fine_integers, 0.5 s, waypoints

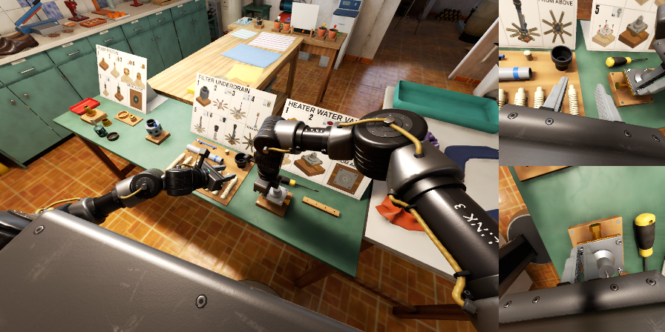R 477 82 91, 0 0 -100, 99 -17 0, 8. L 494 238 130, 74 -36 -57, -44 -90 0, 46. Base. Camera 121 25 706, 58 20 -79, 32 -95 0
47730,8206,9144,-24001,-20266,34,770,49417,23750,13018,25479,-5882,13282,4588,0,0,0

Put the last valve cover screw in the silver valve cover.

47676,8204,8277,-24004,-20259,39,0,49426,23733,13010,25482,-5882,13278,4588,0,0,-2
